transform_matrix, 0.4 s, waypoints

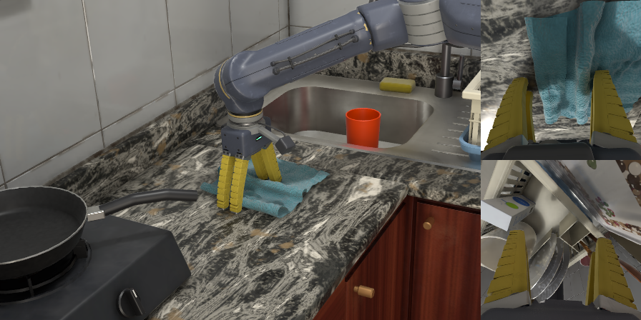R 639 -1 1133, 0 0 -100, -3 -100 0, 110. L 473 732 917, 1 -1 -100, 72 -70 1, 104. Camera -751 881 1575, 90 -10 -43, -13 -99 -6
right matrix: 1.000 -0.025 0.000 0.639 -0.025 -1.000 0.002 -0.001 0.000 -0.002 -1.000 1.133; gripper: 0.110
left matrix: 0.696 0.718 0.006 0.473 0.718 -0.696 -0.007 0.732 -0.001 0.009 -1.000 0.917; gripper: 0.104

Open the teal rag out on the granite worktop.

right matrix: 1.000 -0.024 0.000 0.639 -0.024 -1.000 0.000 0.001 0.000 0.000 -1.000 1.133
left matrix: 0.696 0.718 -0.006 0.461 0.718 -0.696 -0.003 0.742 -0.006 -0.002 -1.000 0.906
